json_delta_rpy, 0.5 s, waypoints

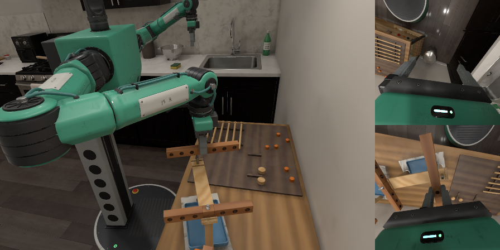R 456 -380 1093, 0 0 -100, -17 99 0, 19. L 382 502 1239, 0 0 -100, 0 100 0, 110. Base. Camera 486 -936 1504, -11 86 -51, 99 8 -8

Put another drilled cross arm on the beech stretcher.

{"right": {"position": {"x": -12.3, "y": 9.4, "z": -5.6}, "rotation": {"roll": 0.7, "pitch": 1.6, "yaw": 0.5}, "grip": 0.00}, "left": {"position": {"x": -0.1, "y": -0.3, "z": 0.2}, "rotation": {"roll": 0.0, "pitch": -0.1, "yaw": 0.0}}, "base": {"forward": 0.0, "left": 0.1, "turn_left": 0.0}}
